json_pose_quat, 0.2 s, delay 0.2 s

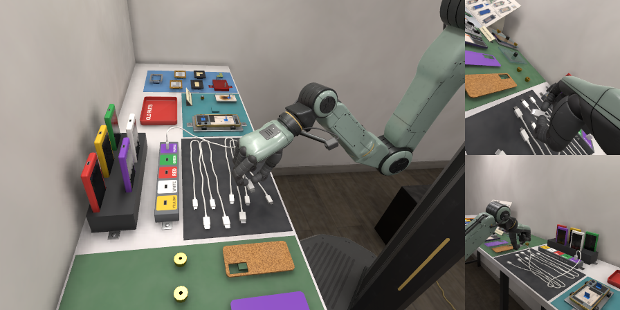R 343 406 73, 15 23 -96, 35 90 26, 3, tips 23 40 128, 25 69 131, 8 54 76, -13 51 68. Base. Camera 107 832 532, 44 -66 -61, -79 -61 9
{"arm": {"position": [0.343, 0.406, 0.073], "rotation": [0.052, 0.184, 0.973, 0.125], "gripper": 0.003, "thumb": [0.023, 0.040, 0.128], "index": [0.025, 0.069, 0.131], "middle": [0.008, 0.054, 0.076], "ring": [-0.013, 0.051, 0.068]}, "base": [0.000, 0.000, 0.000]}

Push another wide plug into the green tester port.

{"arm": {"position": [0.410, 0.409, 0.090], "rotation": [0.231, 0.025, 0.956, 0.179], "gripper": 0.000, "thumb": [0.025, 0.053, 0.123], "index": [0.027, 0.056, 0.123], "ring": [-0.013, 0.052, 0.068]}}
